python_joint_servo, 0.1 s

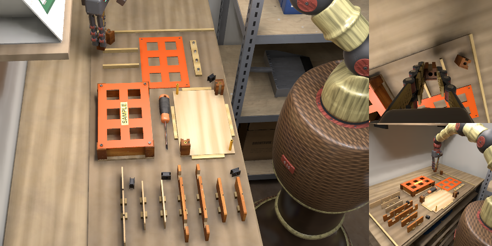R joints 52 54 13 48 0 64 -11, 530 -628 107, 0 0 -100, -64 -76 0, 25. Torso joints 298. Base. Camera 978 623 1208, -35 -55 -75, -87 48 5
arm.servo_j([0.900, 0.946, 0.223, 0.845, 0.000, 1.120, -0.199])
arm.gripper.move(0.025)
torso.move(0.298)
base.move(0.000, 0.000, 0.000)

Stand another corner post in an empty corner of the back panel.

arm.servo_j([0.887, 0.843, 0.254, 0.934, -0.009, 1.100, -0.191])
arm.gripper.move(0.014)
